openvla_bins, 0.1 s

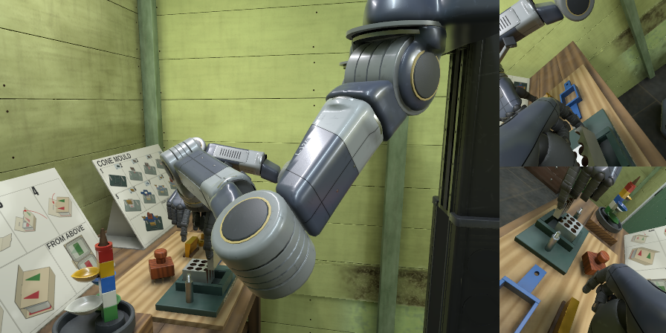R -165 179 996, 1 98 17, -22 17 -96, 46, tips 15 5 125, 15 88 126, 6 43 74, -10 40 66, -21 39 59. L -76 175 791, 1 98 17, -22 17 -96, 35, tips 14 -12 124, 14 -80 125, 6 -45 63, -10 -43 56, -22 -42 51. Base. Camera 427, -1 -98 -18

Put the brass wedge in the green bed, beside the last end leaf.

128 133 129 128 128 128 108 128 129 128 128 128 128 128 128 128 128 128 128 128 128 128 128 132 128 128 128 128 52 128 127 127 128 129 127 128 128 128 128 128 128 128 128 128 128 128 128
